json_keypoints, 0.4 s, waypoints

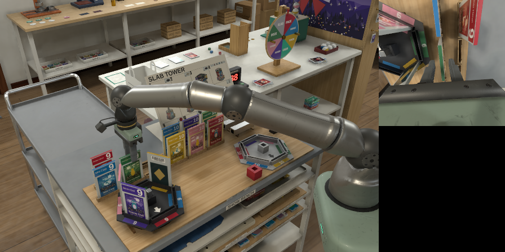R 753 -74 997, 0 0 -100, 71 -70 0, 30. Base. Camera 389 890 1741, 14 -84 -53, -99 -15 -2
{"arm": {"points": [753.1, -74.2, 1117.4, 735.1, -56.3, 997.5, 770.4, -91.3, 997.3]}, "base": [0.0, 0.0, 0.000]}

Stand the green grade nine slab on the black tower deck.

{"arm": {"points": [756.3, -70.8, 1098.4, 738.5, -53.0, 978.5, 773.8, -87.9, 978.3]}}
